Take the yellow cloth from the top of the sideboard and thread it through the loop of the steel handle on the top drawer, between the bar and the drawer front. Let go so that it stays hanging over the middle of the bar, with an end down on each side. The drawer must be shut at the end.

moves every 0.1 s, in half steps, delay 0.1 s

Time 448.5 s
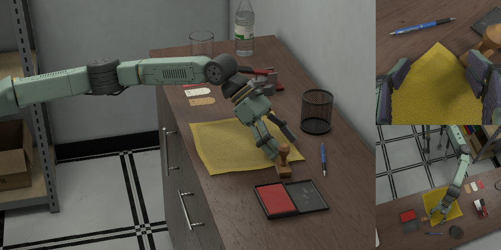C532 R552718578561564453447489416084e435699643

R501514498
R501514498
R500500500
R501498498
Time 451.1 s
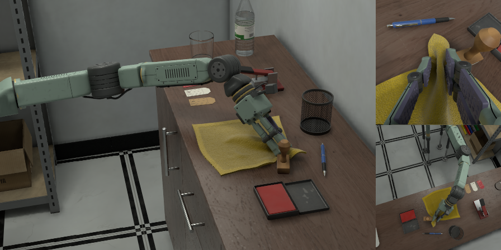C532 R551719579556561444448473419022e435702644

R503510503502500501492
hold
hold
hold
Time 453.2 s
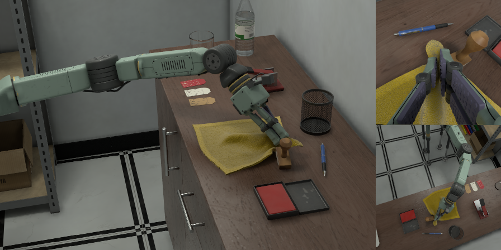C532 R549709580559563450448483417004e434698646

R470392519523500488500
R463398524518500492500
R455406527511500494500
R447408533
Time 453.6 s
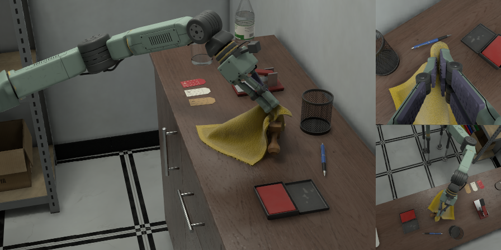C532 R542688585564565459448499415004e431684649

R440412535
R437418538
R436428540
R432450542
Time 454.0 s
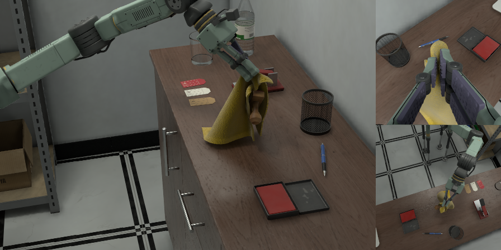C532 R532672591565565460447500415004e424675658

R431472543
R434492543
R442502537
R455506527
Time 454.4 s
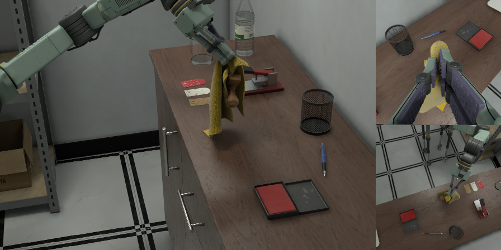C532 R516665601565565460448500415004e416672671

R467504519
R482502511
R493502505
hold
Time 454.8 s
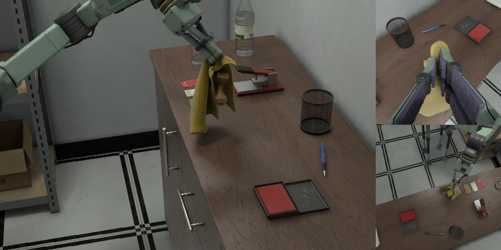C532 R511665605565565460447500415004e411673678

hold
hold
R515510489
R531520479501502498500
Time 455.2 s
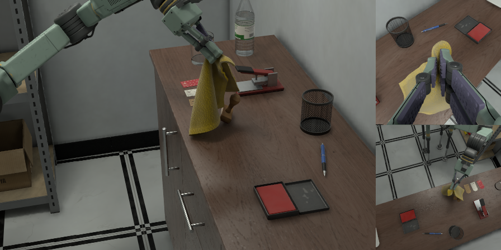C532 R511665605565565460447500415004e411673678

R553536467
R564544460e544528456
R572556454500500497500e546532450
R575564454
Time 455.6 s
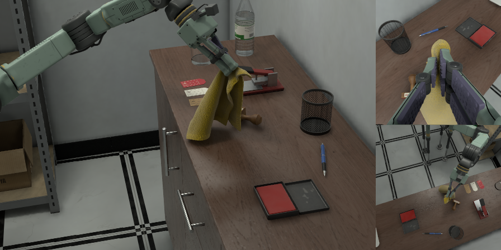C532 R520672599564565459446500416004e417676671

R572568457
R568574458
R564582460
R558588463
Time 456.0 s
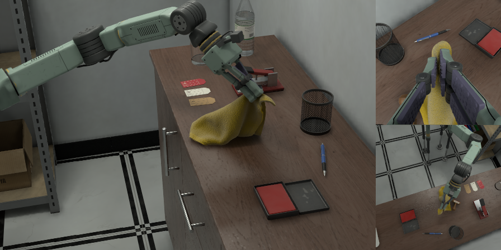C532 R536688588564565459446500416004e426682660

R550588470
R542588476
R534582482
R524574484
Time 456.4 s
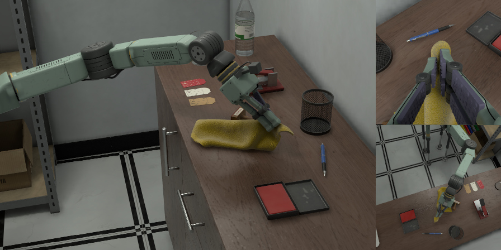C532 R545703583565565459446500416004e431691652

R516558490
R511542494500500500532
R505522497
hold
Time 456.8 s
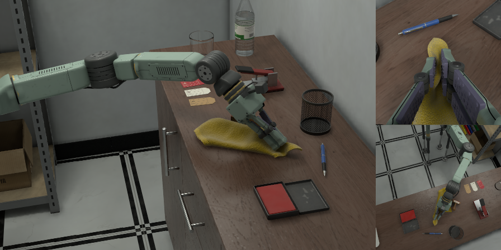C532 R549716580565564459446500416010e433697649

hold
hold
hold
R500498500500500500540
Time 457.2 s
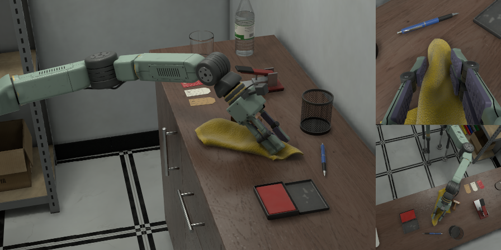C532 R549717580565564459446500416036e433697649

R496484502500500500540
R488468508500500500540
R470452519500500500540
R454448529500500500540
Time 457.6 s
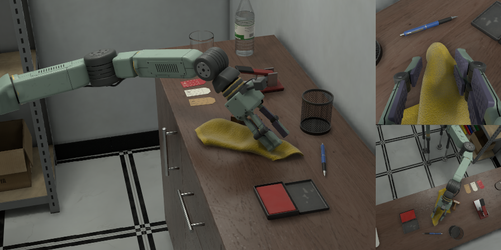C532 R547712582565564459447500415053e432696650

R442452537500500500540
R436458540500500500540
R439464540500500500540
R443468535502500501536
